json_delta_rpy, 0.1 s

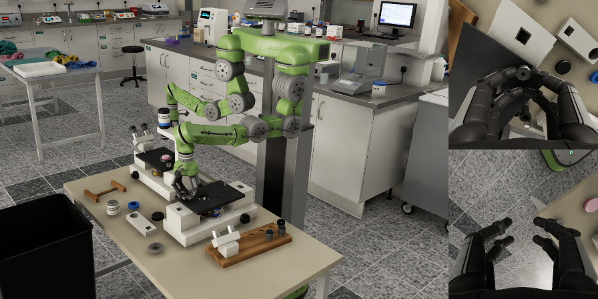R 179 -568 97, 0 1 -100, 58 81 0, 35, tips 18 -26 146, 18 25 147, -18 25 147, -18 -26 147. L 558 135 153, 0 0 -100, 53 -85 0, 18, tips 19 16 146, 18 -17 146, -18 -6 142, -18 6 142. Base. Camera 1373 1384 976, -57 -72 -39, -79 62 2

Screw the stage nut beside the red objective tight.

{"left": {"position": {"x": 0.0, "y": 3.7, "z": 0.1}, "rotation": {"roll": 0.0, "pitch": 0.0, "yaw": -12.4}, "grip": 0.02}}
